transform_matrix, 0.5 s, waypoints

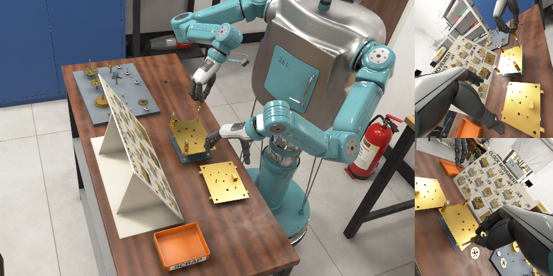R 431 -134 1014, 0 0 -100, 100 0 0, 4, tips 16 36 125, 25 53 126, 6 57 126. L 559 122 1032, 0 0 -100, -42 91 0, 96, tips 15 12 123, 21 -106 124, 4 -106 125. Base. Camera 1267 646 1892, -55 -48 -68, -73 67 12
right matrix: -0.003 1.000 -0.001 0.431 1.000 0.003 -0.003 -0.134 -0.003 -0.001 -1.000 1.014; gripper: 0.004; thumb: 0.016 0.036 0.125; index: 0.025 0.053 0.126; middle: 0.006 0.057 0.126
left matrix: -0.909 -0.416 0.004 0.559 -0.416 0.909 0.001 0.122 -0.004 -0.001 -1.000 1.032; gripper: 0.096; thumb: 0.015 0.012 0.123; index: 0.021 -0.106 0.124; middle: 0.004 -0.106 0.125
base: 0.000 0.000 0.000

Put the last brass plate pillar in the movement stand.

right matrix: -0.004 1.000 -0.002 0.432 1.000 0.004 -0.003 -0.136 -0.002 -0.002 -1.000 1.005; gripper: 0.000; thumb: 0.017 0.044 0.122; index: 0.023 0.048 0.124; middle: 0.006 0.053 0.124
